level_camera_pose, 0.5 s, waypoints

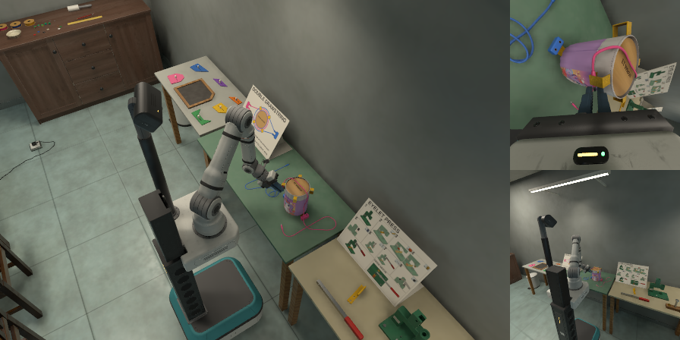R 110 1550 1204, 71 68 -19, 65 -74 -17, 8. Base. Camera 1718, -1 76 66, 100 2 0
R528887551571568481565426483008 B500500500

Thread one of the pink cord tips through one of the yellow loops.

R528887551572567481565426483000
